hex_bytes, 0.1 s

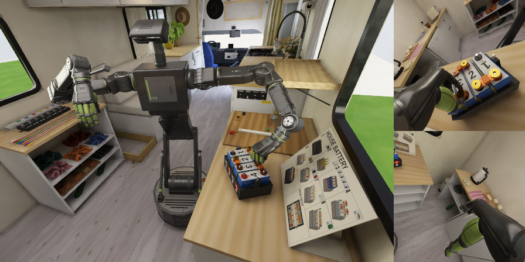R -446 344 658, -1 100 0, 32 0 -95, 96, tips 15 -12 123, 21 106 124, 4 106 125, -13 107 122, -28 104 102. L 247 590 602, 0 100 1, 99 0 15, 8, tips 12 -31 124, 17 -63 125, 6 -45 68, -10 -41 62, -22 -40 56. Base. Camera 726, -4 56 83, 100 7 0

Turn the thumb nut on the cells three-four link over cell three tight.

800800800800800800000800800800800800800800800800800800800800800800800800800800800800FFF7F37F280280D811802800800800800800800800800800800800800
